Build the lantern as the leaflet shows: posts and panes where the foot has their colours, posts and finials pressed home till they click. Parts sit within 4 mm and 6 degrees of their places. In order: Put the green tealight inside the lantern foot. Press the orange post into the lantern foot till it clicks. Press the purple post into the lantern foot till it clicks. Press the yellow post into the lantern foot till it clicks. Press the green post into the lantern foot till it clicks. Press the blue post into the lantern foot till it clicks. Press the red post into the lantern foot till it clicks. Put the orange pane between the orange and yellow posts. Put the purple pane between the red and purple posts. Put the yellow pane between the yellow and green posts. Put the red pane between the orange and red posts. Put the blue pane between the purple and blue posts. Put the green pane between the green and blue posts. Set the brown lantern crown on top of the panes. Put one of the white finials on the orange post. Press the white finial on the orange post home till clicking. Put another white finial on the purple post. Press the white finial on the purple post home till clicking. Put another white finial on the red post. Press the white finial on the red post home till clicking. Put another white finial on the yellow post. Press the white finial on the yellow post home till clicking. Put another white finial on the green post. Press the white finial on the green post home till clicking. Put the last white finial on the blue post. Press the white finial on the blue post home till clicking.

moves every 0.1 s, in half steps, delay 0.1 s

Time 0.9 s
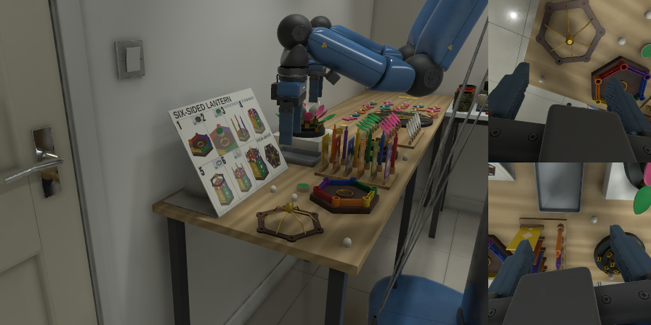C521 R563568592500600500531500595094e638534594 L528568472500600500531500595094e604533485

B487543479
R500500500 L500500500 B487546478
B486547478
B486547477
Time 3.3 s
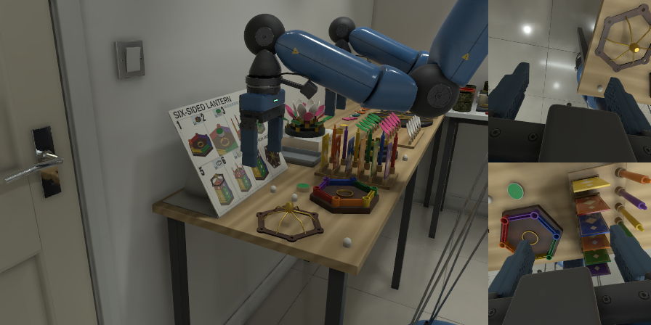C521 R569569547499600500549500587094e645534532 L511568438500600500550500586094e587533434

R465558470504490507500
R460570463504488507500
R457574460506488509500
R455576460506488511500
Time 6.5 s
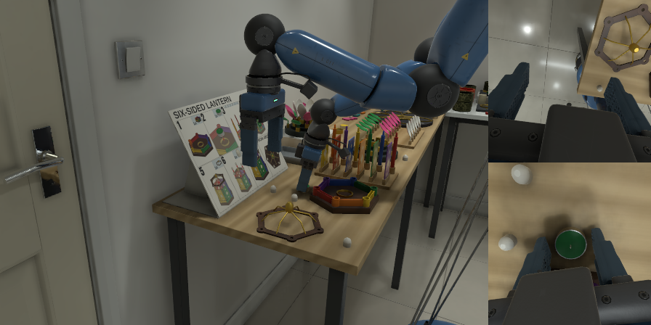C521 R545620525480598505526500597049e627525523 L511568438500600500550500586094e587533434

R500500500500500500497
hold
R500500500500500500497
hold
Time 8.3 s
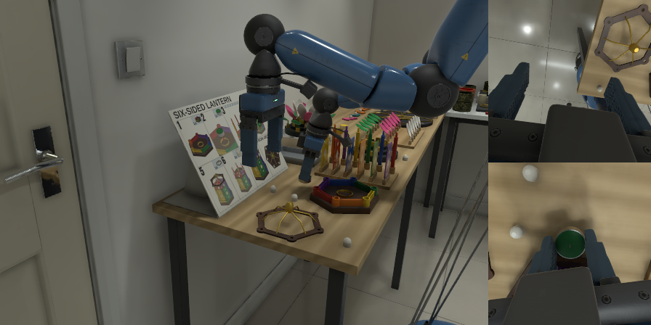C521 R546611524480598505526500597037e635530523 L511568438500600500550500586094e587533434

R565486456
R576502450
R578514450
R570520453
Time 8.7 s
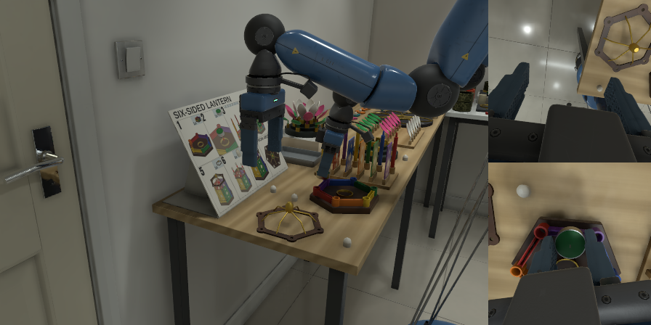C521 R560607515480598505526500597037e650536521 L511568438500600500550500586094e587533434

R551524467
R527522482
R511512492
hold
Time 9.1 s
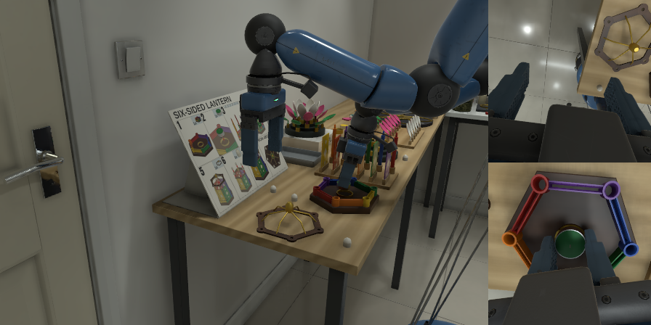C521 R571611508480598506526500597037e659539521 L511568438500600500550500586094e587533434

hold
hold
hold
hold
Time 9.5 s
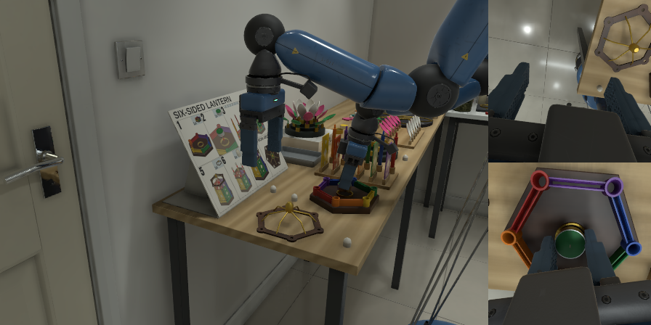C521 R571612507480598505526500597037e660539521 L511568438500600500550500586094e587533434

hold
R500500502
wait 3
R504506499
R504516497500502500500
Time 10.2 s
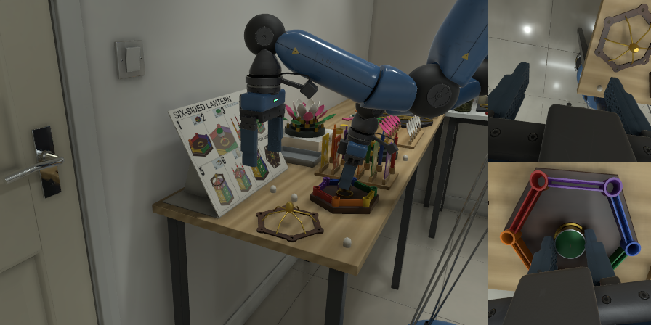C521 R571612508480598505526500597037e660539521 L511568438500600500550500586094e587533434

R504520497
R500518500500500500500
R500510500
hold
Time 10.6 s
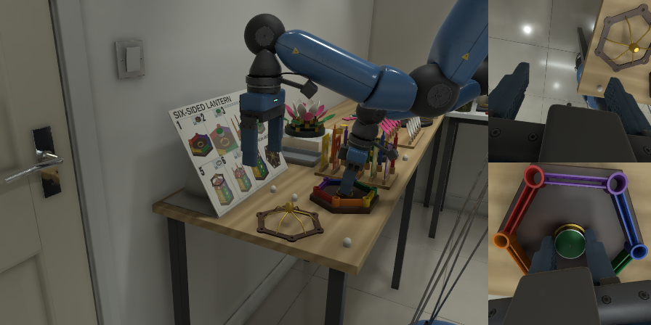C521 R572616507480598505527500596037e659539520 L511568438500600500550500586094e587533434

hold
R500500500500500500521
hold
hold
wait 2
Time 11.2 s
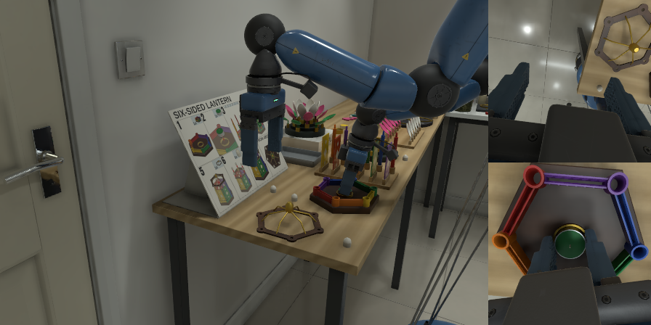C521 R572616507480598506527500596045e659539520 L511568438500600500550500586094e587533434

hold
hold
hold
R500492500
R500478500
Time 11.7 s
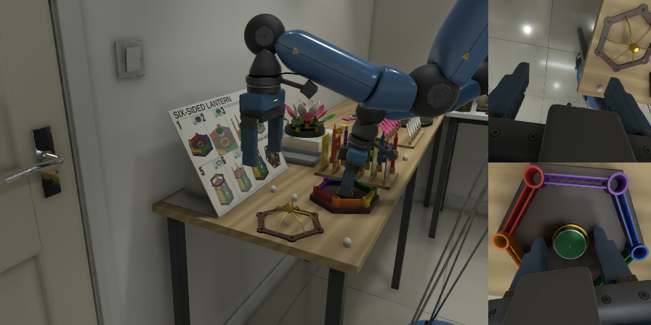C521 R572616507480598505527500596058e659539520 L511568438500600500550500586094e587533434

R501456504500500500497
R502434510
R504424520500502498500
R505426534499504496500
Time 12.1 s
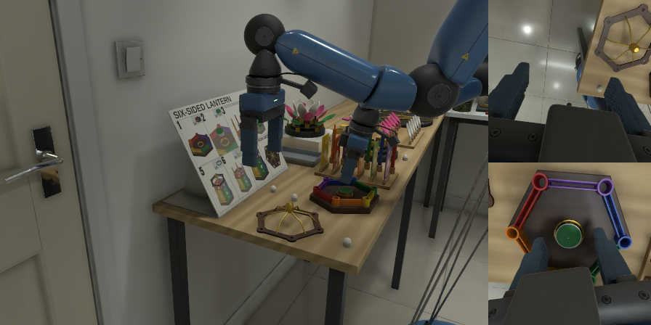C521 R572605509480598505527500596058e661539521 L511568438500600500550500586094e587533434

R504434550499506494497
R505444566499508494500
R506454578499508494497
R506462589498510492500
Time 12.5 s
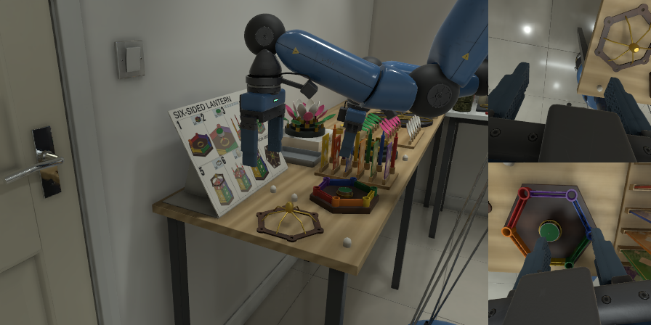C521 R573591521484599505531500595049e662539523 L511568438500600500550500586094e587533434

R507470596498510492497
R508480598498510492500
R508484600498512492497
R508484600498512492500
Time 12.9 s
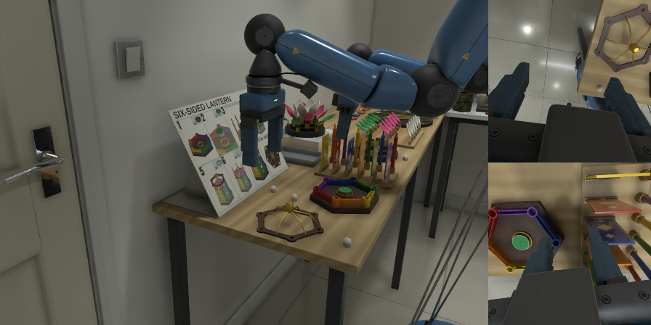C521 R575585542490599504538500592043e659539527 L511568438500600500550500586094e587533434

R508486600496510493497
R508488598496510493500
R509490596498510492497
R508492592498510492500
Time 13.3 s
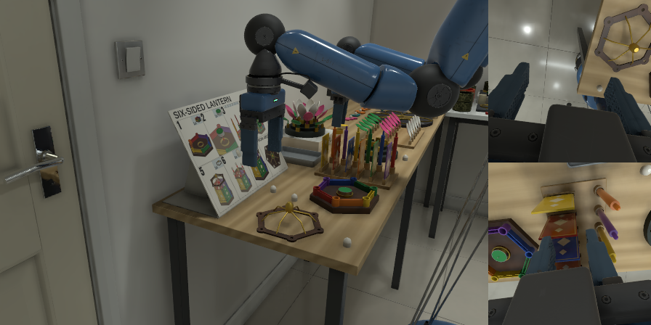C521 R576582564496600501546501589037e653537534 L511568438500600500550500586094e587533434

R507498574499508494497
R503504546499506496500
R500506522500502498497
hold
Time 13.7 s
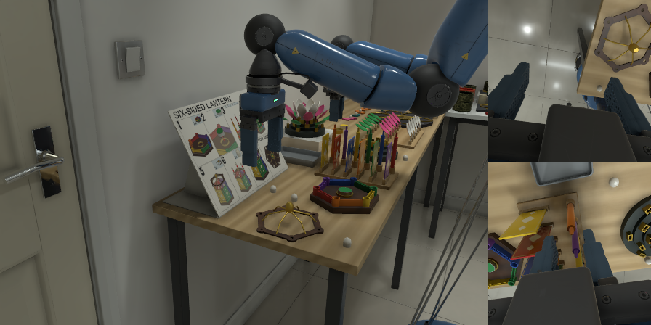C521 R577582578500600500551500586031e648534540 L511568439500600500550500586094e587533434

R502500500
hold
hold
R500514498
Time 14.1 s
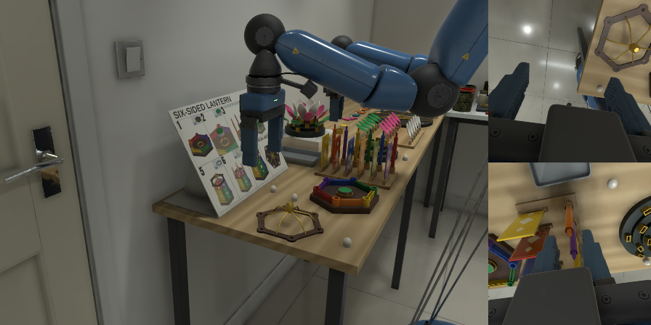C521 R578582578500600500550500586031e648534541 L511568438500600500550500586094e587533434

R500530498
R500554498
R500574500
R502580500
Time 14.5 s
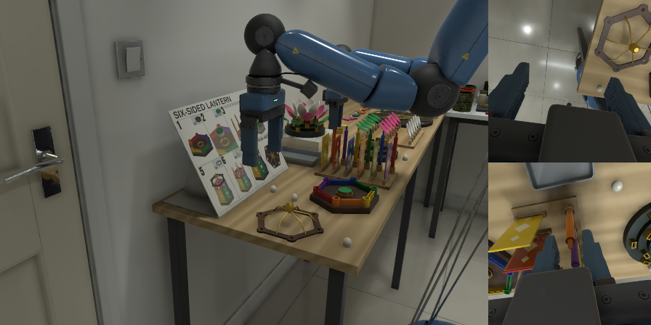C521 R577594578500600500550500586031e648534541 L511568438500600500550500586094e587533434

R500574500
R500554500
R500532500
R500514500
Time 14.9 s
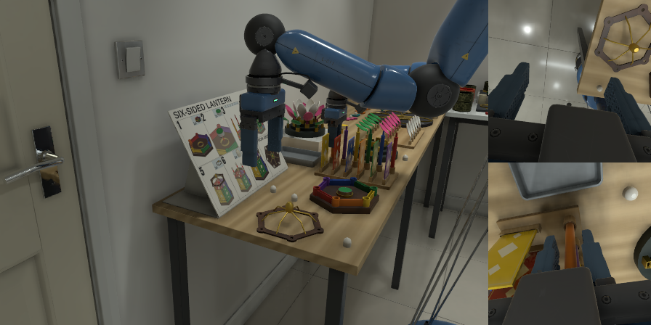C521 R578606578500600500550500586031e647534541 L511568438500600500550500586094e587533434

hold
hold
R500498500500500500469
hold
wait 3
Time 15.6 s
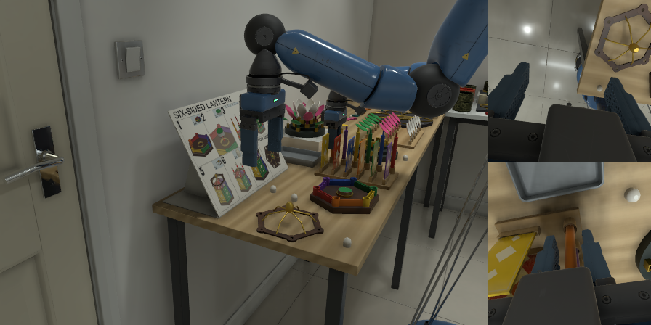C521 R577607578500600500550500586031e647534541 L511568438500600500550500586094e587533434

hold
hold
hold
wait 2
R500484500
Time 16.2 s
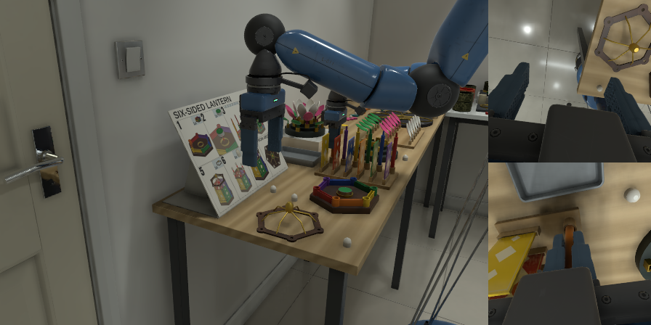C521 R577607578500600500550500586011e647534541 L511568438500600500550500586094e587533434

R500464500
R502436500
R502412498
R501402496
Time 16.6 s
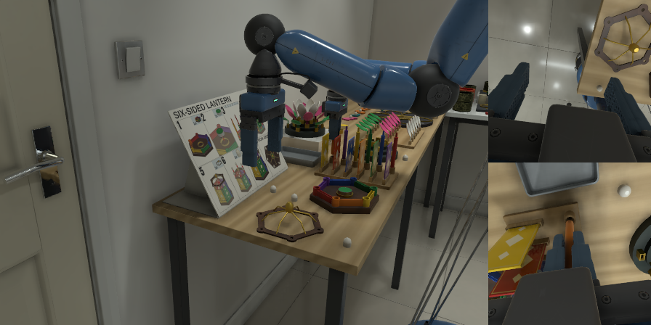C521 R577594578500600500550500586011e648534540 L511568438500600500550500586094e587533434

R498404492
R496414478
R494428460
R490448441
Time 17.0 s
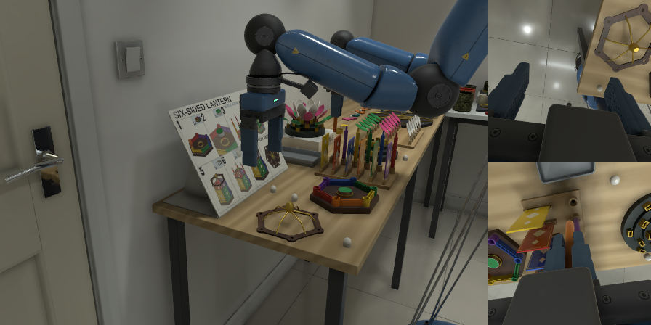C521 R577577575500600500550500586011e647534540 L511568438500600500550500586094e587533434

R487468425500500500500
R486490413
R485504407
R483516404
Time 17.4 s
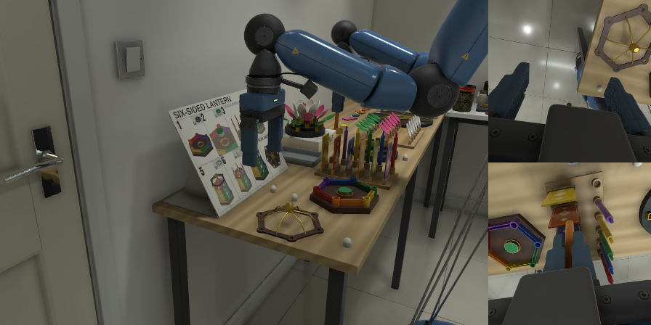C521 R574571555500600501550500586011e647535533 L511568438500600500550500586094e587533434

R482524402
R482526400
R482526400
R482528400
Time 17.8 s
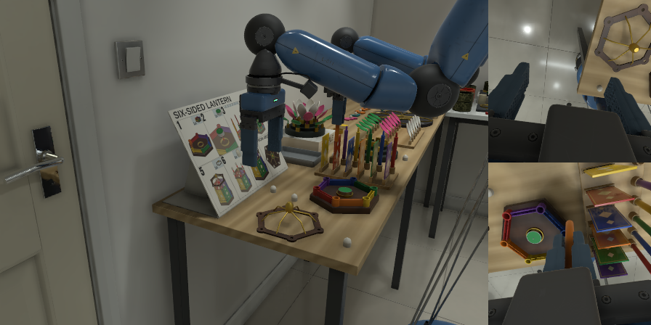C521 R570576536500600501550499586011e648535528 L511568438500600500550500586094e587533434

R482526400
R484526401
R484528401
R482534402
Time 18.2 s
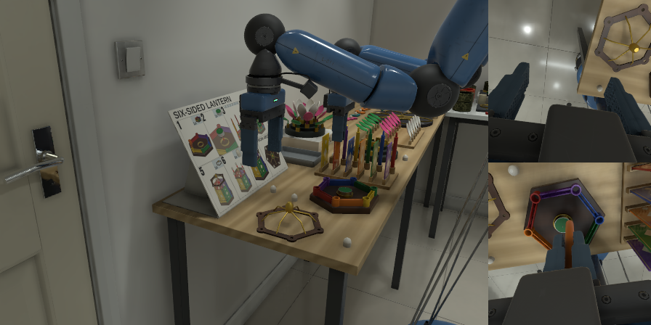C521 R566583511500600501550499586011e645534520 L511568438500600500550500586094e587533434

R483538406
R485546417
R488548433
R491544457
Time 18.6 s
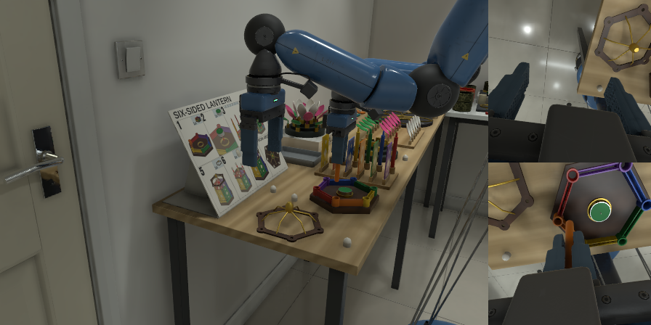C521 R563592494500600501550499586011e641532515 L511568438500600500550500586094e587533434

R496536480
R499520494
hold
hold
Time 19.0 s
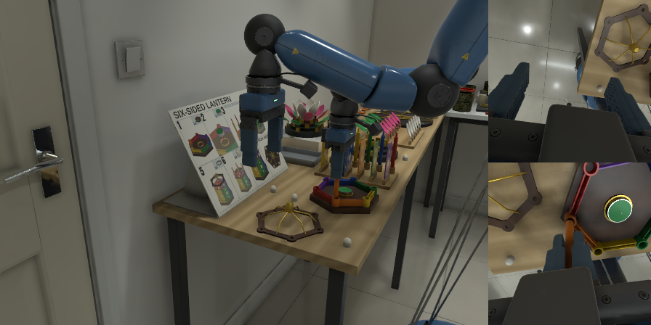C521 R562598490500600500550500586011e638531513 L511568438500600500550500586094e587533434

hold
R500508502500500498500
R502518502
R502524502
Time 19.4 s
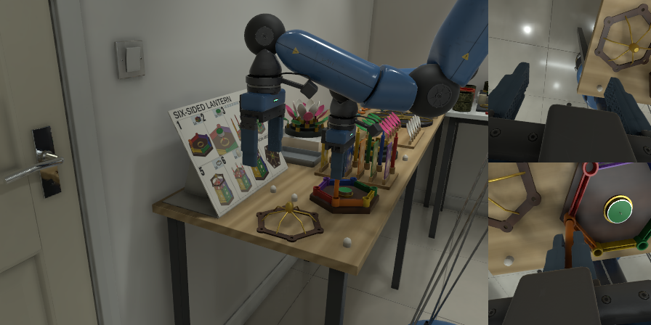C521 R562599490500600500550500586011e638530513 L511568438500600500550500586094e587533434

R502528502
R500530502
R500528502
R500524500
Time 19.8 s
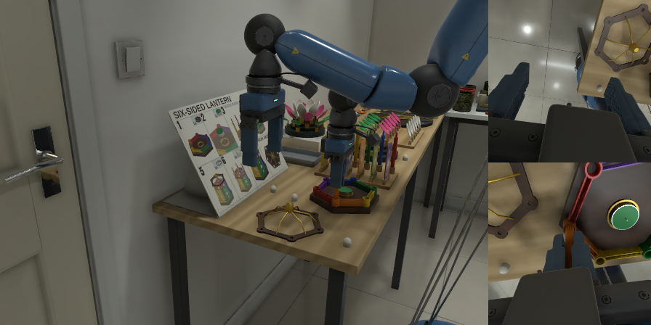C521 R562605490501600500550500586011e637530513 L511568438500600500550500586094e587533434

R500532502
R500534502
R502532502
hold
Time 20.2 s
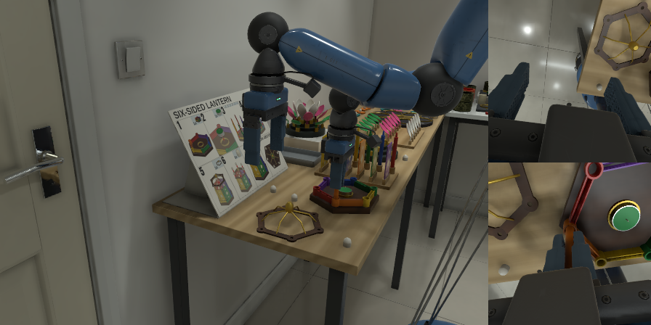C521 R562606490500600500550500586011e636529512 L512567438500600500550500586094e587533434

hold
R502530502500500498519
hold
hold
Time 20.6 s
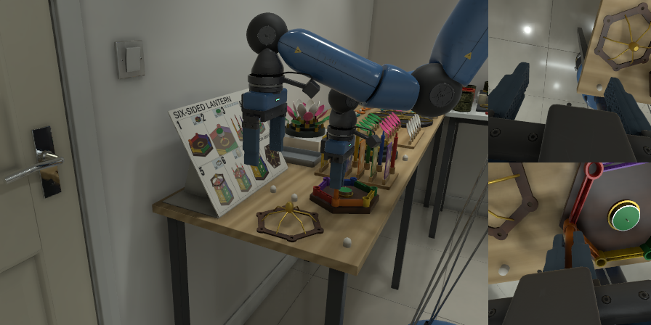C521 R562606490500600500550499586011e636529512 L512567438500600500550500586094e587533434

hold
hold
R505530503500500498500
R507528505
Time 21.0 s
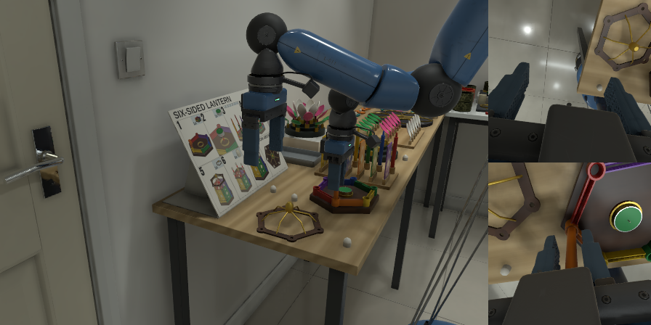C521 R561606490499600500550501586030e636529512 L512567438500600500550500586094e587533434

R507516505
R505496503
R500460502
R498420500
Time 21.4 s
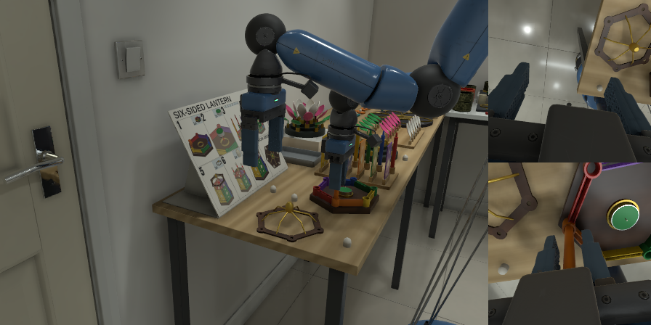C521 R562602490500600500550500586030e638531513 L511568438500600500550500586094e587533434

R502402502
R507404505
R510418518
R511438536
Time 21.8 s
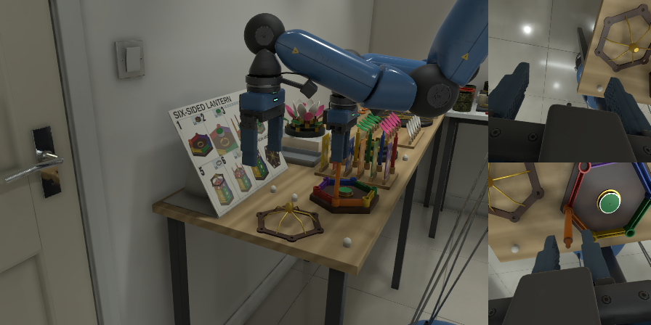C521 R563583492500600500550500586030e639531514 L511567438500600500550500586094e587533434

R515462562
R521482582
R527496593
R532504598
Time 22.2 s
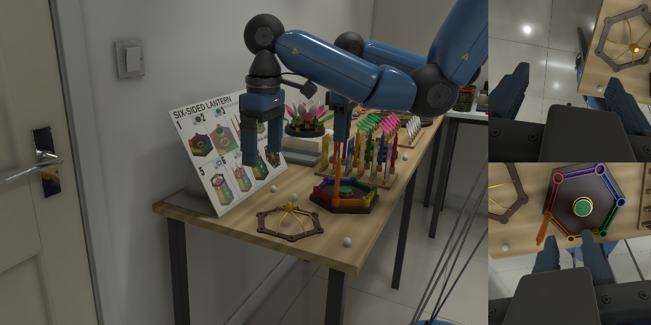C521 R567577508500600500550500586030e645534520 L511568438500600500550500586094e587533434

R532506600
R530506600
R528508598
R528510598
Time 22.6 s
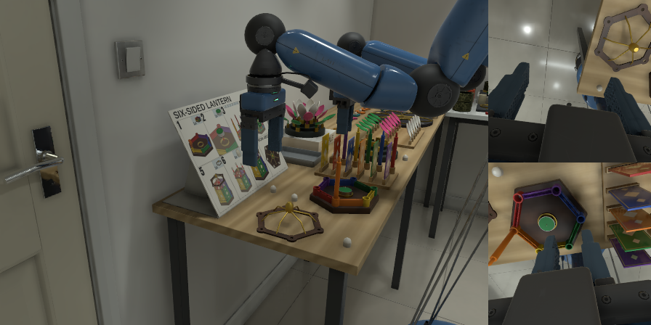C521 R573578528500600499550500586030e650536525 L511567438500600500550500586094e587533434

R528508598
R528508598
R528508598
R530508598
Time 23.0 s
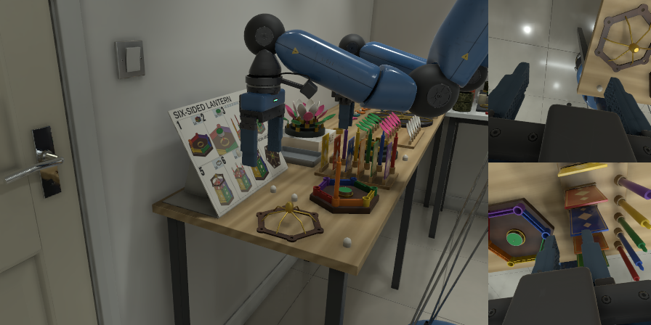C521 R579580549500600499550500586030e655537530 L511568438500600500550500586094e587533434

R530506596
R526506589
R518506568
R511504543
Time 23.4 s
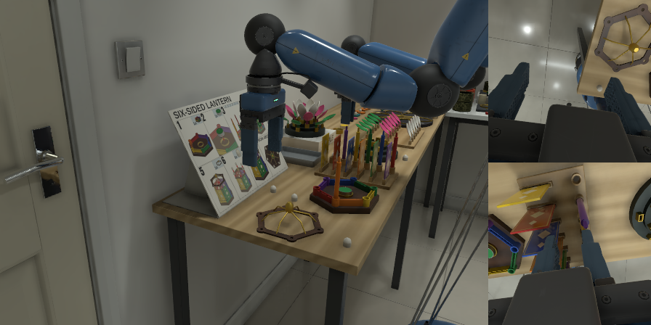C521 R585582569500600499550500586030e656537535 L511568438500600500550500586094e587533434

R506500519
hold
hold
hold
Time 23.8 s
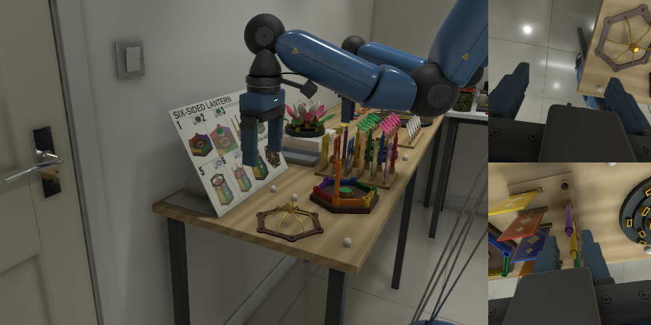C521 R586582573501600500550500586030e655537536 L511568438500600500550500586094e587533434

R500514500
R498530500500500502500
R500554498
R500574498
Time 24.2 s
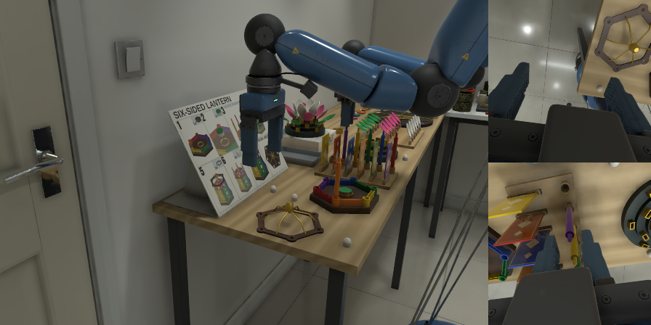C521 R586587573500600500550500586030e656537536 L511568438500600500550500586094e587533434

R500580500
R500574500
R500554500
R500534500
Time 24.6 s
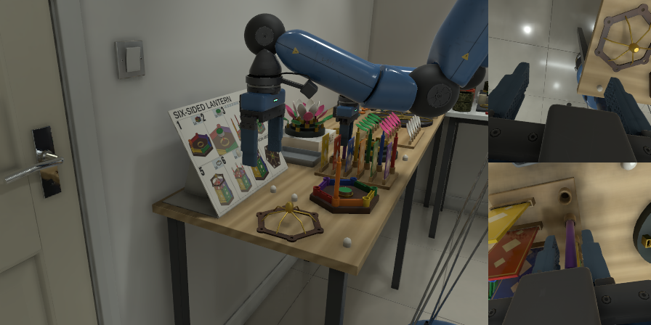C521 R586605573500600500550500586030e656537536 L511568438500600500550500586094e587533434

R500514500
hold
hold
R502500500500500500470
hold
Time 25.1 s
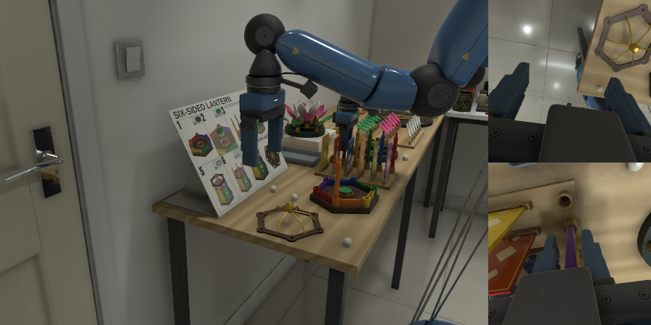C521 R586607573500600500550500586030e656537536 L511568438500600500550500586094e587533434

hold
hold
hold
hold
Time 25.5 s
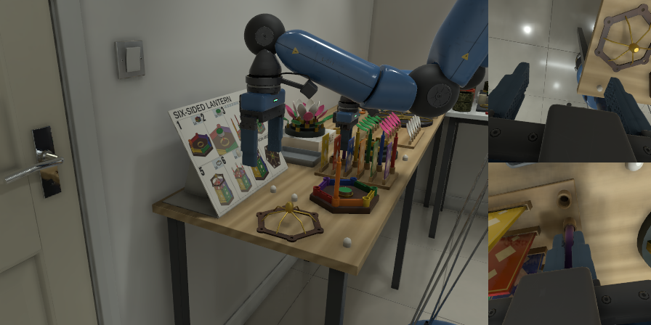C521 R586607573500600500550500586011e656537536 L511568438500600500550500586094e587533434

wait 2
R500484500
R500464500
R500438500
R500416498
